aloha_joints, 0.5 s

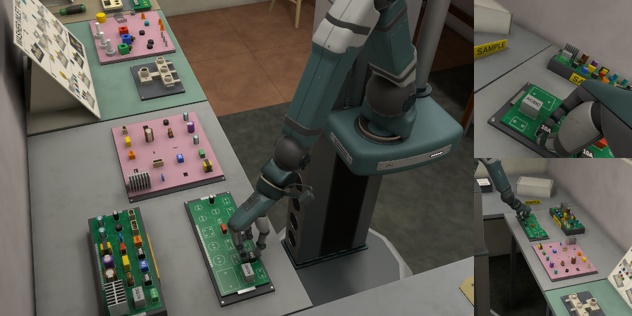R joints 68 19 136 -17 28, 259 -422 33, 31 -1 -95, 0 -100 1, 6, tips 16 31 124, 16 58 127, 7 45 63. Torso joints 541. Base. Camera 881 -660 909, -70 24 -67, 32 95 0
[1.192, 0.339, 2.375, -0.292, 0.481, 0.06, 0.016, 0.031, 0.124, 0.016, 0.058, 0.127, 0.007, 0.045, 0.063, 0.541, 0.000, 0.000, 0.000]

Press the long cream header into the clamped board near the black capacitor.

[1.243, 0.181, 2.361, -0.117, 0.429, 0.17, 0.016, 0.023, 0.124, 0.015, 0.070, 0.125, 0.007, 0.044, 0.069, 0.541, 0.000, 0.000, 0.000]
